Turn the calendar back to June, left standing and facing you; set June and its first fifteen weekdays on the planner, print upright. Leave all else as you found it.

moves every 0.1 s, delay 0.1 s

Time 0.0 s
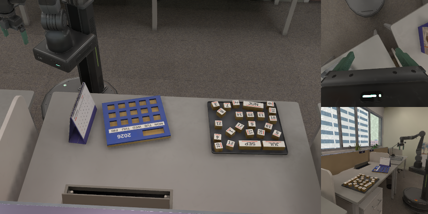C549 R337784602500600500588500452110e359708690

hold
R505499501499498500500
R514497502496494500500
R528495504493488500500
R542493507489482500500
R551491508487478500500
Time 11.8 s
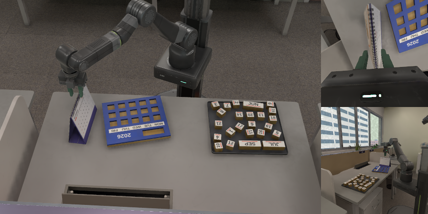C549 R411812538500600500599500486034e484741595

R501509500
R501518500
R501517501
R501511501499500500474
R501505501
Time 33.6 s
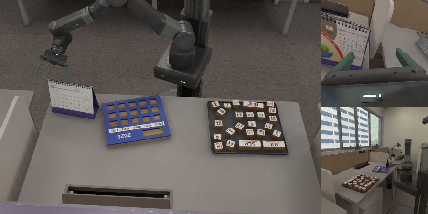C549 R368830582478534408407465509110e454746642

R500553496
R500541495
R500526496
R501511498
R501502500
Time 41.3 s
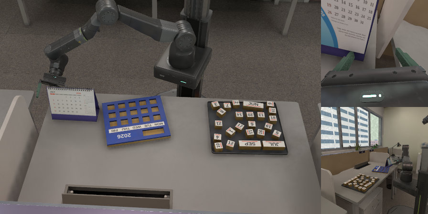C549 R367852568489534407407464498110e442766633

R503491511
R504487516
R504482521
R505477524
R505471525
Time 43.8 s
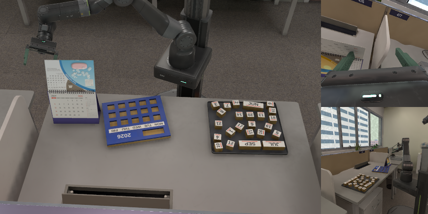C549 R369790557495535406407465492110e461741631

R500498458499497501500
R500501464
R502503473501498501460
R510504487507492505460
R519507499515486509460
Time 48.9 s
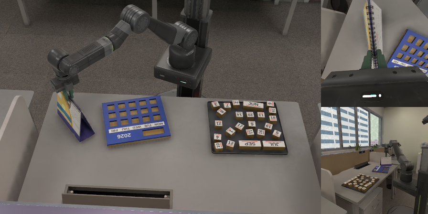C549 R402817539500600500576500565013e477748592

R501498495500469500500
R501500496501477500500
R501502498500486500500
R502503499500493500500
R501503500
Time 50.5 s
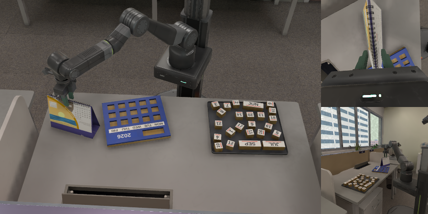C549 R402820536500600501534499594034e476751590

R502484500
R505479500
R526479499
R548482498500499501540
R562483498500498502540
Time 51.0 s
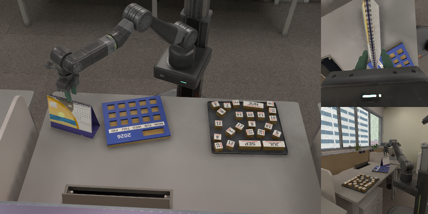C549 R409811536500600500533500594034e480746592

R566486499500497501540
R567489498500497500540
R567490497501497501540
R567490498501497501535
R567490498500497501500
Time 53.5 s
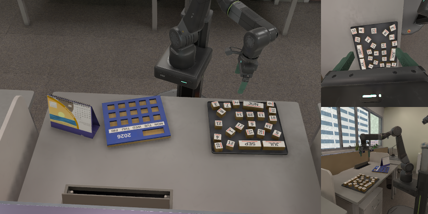C549 R590788535487599500504500600110e558716618

R512498500
hold
hold
hold
hold
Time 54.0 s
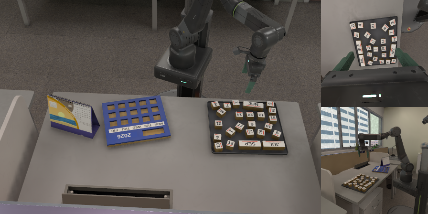C549 R595787535488599501504500600110e562717617

hold
R498500501
R497500501
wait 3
R504506505
R508515510500500499460
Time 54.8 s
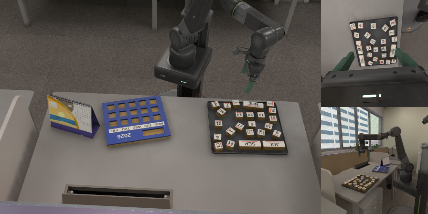C549 R594788534488599501504500600110e562717617

R514529517500501499460
R519541522500503498460
R523548525499503497460
R523552526499503497464
R523553526500504496500
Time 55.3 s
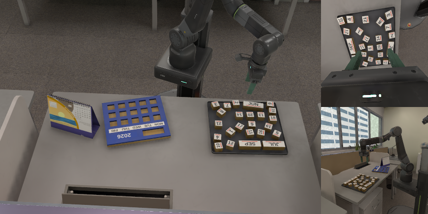C549 R603806544490600501507500600060e564717619

R523554525500504496500
R523554525499504496500
R522553525499504496500
R520551523500503497500
R518547519500503497500
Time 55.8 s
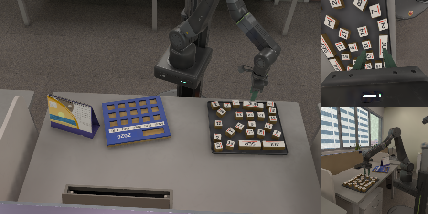C549 R616836558497600500515500599043e574721618

R512536513
R506523508499501499500
R502511504
R500503501500500499500
R499499500
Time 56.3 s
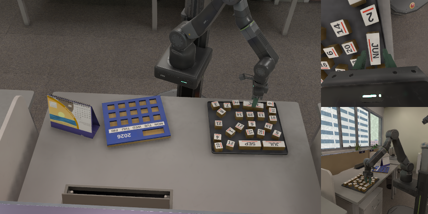C549 R622853565499600500518500598043e584727615

hold
hold
hold
R499507500
R499514500
R500513500
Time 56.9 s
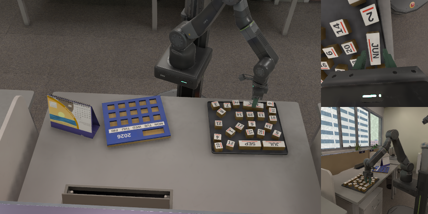C549 R621855565500600500518500598043e584727615

R500507501500500500460
R499502501500500500460
R499500500500500500460
hold
hold
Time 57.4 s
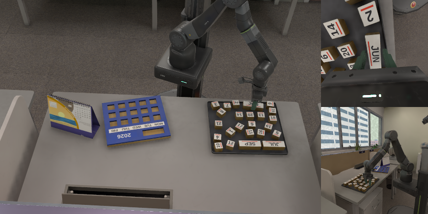C549 R622859565500600500518500598043e586729613

R499499501500500500467
R499498501
R499489501
R497479499500502500500
R482472495500509500500
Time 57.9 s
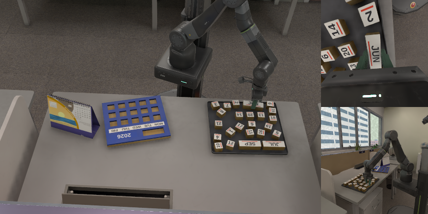C549 R622857565500600500518500598032e585728614

R464471490500517499500
R448478486500526499500
R439487483501533500500
R435492482501538500500
R435494482500541499500
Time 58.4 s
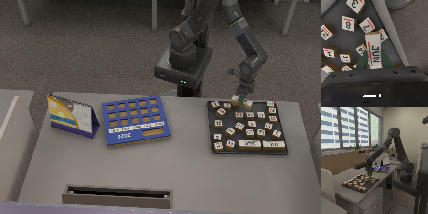C549 R601845558501600501553499584032e569720615

R435496482500544499500
R434498481500546499500
R434499481500547500500
R434499481500548500500
R435499481499548499500
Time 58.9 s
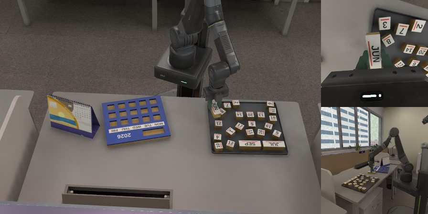C549 R565843546504600500599496516032e553718611

R434500481499547499500
R434501481499546500500
R434503481499545500500
R434503480498543501500
R434504481499540501500
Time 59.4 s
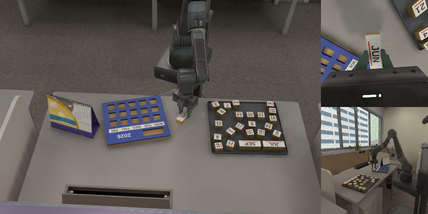C549 R530843535504600495574494433032e539720603

R436506482499535500500
R442508483499529501500
R457509488499520501500
R474509493499512501500
R488505497499506501500
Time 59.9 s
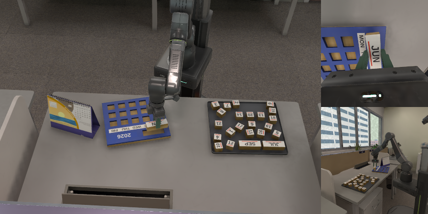C549 R499847525500600493524493403032e526727592

R497501499
hold
hold
hold
hold
R501500501
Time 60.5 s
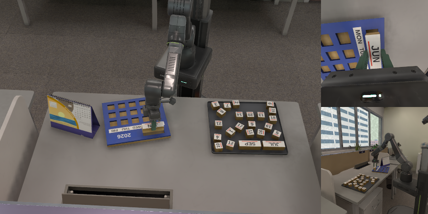C549 R496849523499600492519493402032e525728591

hold
R501499501
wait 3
R501506501
R501512501
R501511500
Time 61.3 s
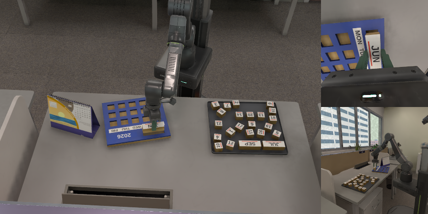C549 R496850523499600492519493402032e525728590

R500506501
R501502503
R502501504
R502504502504500499500
R501507500508500498510
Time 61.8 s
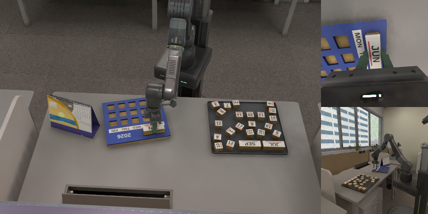C549 R497854524498600492519492402032e525730589

R501506500506500499505
hold
R501500502
hold
hold
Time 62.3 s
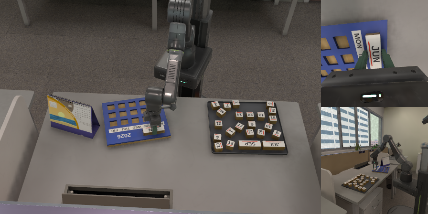C549 R497856524499600499519500402037e524732585

R500498501
R500489501
R505480500500499499505
R525478499500496499500
R548481498500493500500
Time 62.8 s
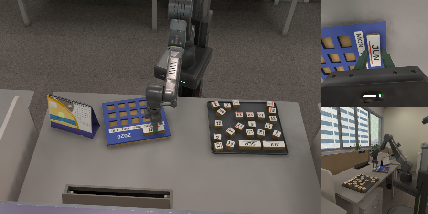C549 R499850524500600500520500402037e525731587

R562487498500490501500
R566493498500488500500
R567497498500487499500
R567500498501486500500
R567502498500485500500
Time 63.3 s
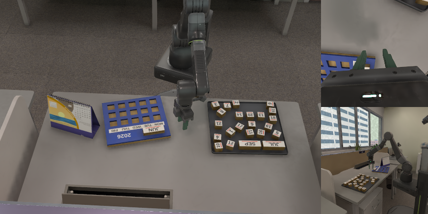C549 R534846523500600500540500408042e541726593

R568503498500485499500
R567504498500486499500
R566506498500487499500
R564508498500489499500
R558510498500490499500
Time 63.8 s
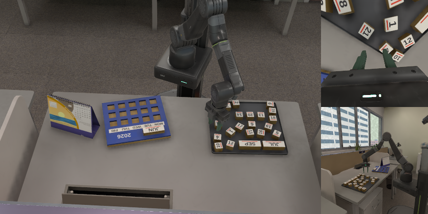C549 R571849523499600500563501422042e559729593

R542510499499493499500
R525509500499496499500
R510506500
hold
R499499501500500500500
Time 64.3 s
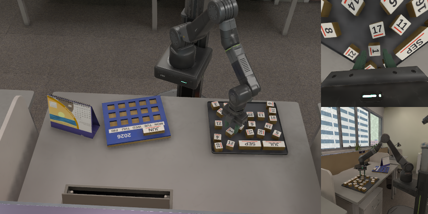C549 R588853523500600500570500429042e569734591

hold
R500500501
R500507501
R500513501
R500512501
R499507501500501500460
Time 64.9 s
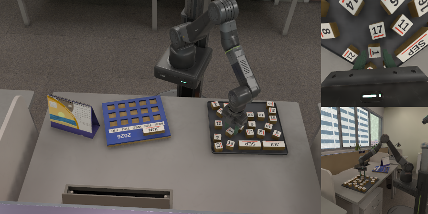C549 R588857523500600500570500429042e570735589

R499502501500501500460
R499500501500500500460
R500499501
R500499501500500500467
hold
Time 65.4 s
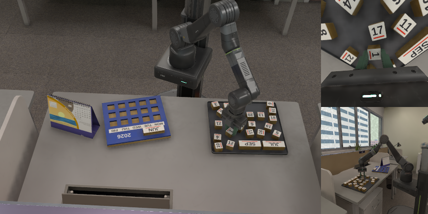C549 R588859523500600500570500428032e571736588

R499497501
R499490501
R498482502
R488473505500502499500
R474468509501504500500
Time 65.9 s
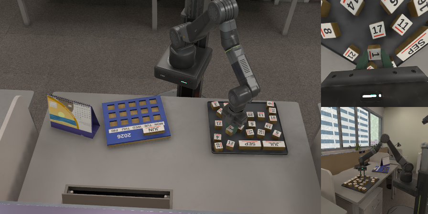C549 R586852523500600500569500427032e568732592

R458474513501507500500
R446485517502510500500
R441492519502511500500
R441494519502512500500
R441496519502513500500
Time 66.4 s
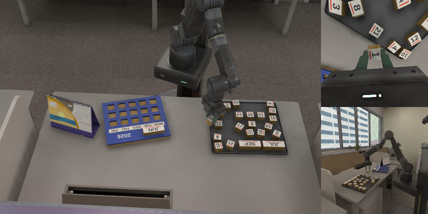C549 R560843530501600503556502417032e555725598

R441498519503513500500
R441500519503513500500
R441501519502513499500
R441502518502512499500
R441504518502511500500
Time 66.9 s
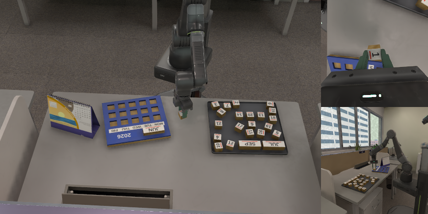C549 R528843539504600507534505406032e540721601

R445506517502510500500
R451508516501508500500
R465510511501505500500
R480509507501503500500
R492505503
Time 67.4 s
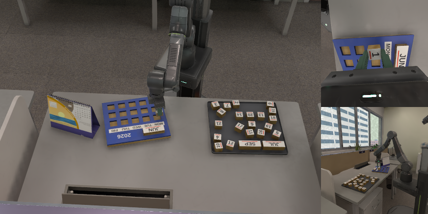C549 R502848546507599509520508402032e526722599

hold
R501500501
hold
R500501501
R500506501
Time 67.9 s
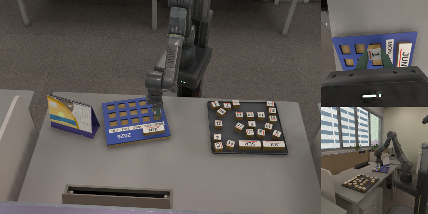C549 R501849546506599509519508402032e525723598

R501512501
R501511500
R500506500
R498502499
R497501498499501501500
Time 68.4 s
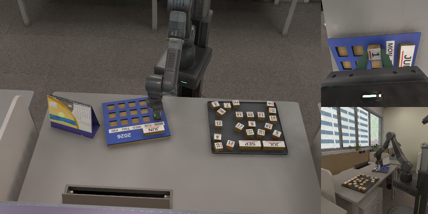C549 R501853546506599509519508402032e525725595

R499504500495501504500
R501507502491500507510
R501505501493500505505
hold
hold
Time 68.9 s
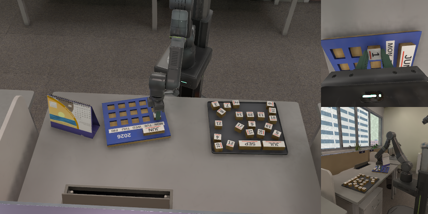C549 R501856546500600500518500402032e526724596

hold
hold
R500498502
R501490502
R505481502500500500505
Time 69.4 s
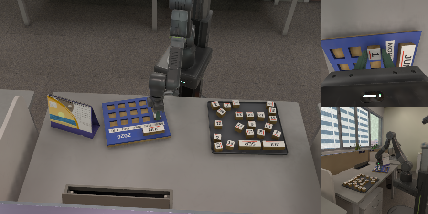C549 R501855546500600500518500402037e526724596

R524478505
R544481509500501500500
R558487512500502500500
R563493513500503500500
R564497513500503500500
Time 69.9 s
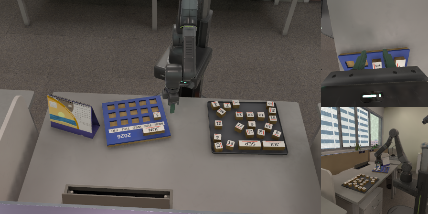C549 R521846550499600500516500401042e535718607

R565499513500503499500
R565500513500503499500
R565501513500503499500
R565503513500503499500
R565505513500503499500
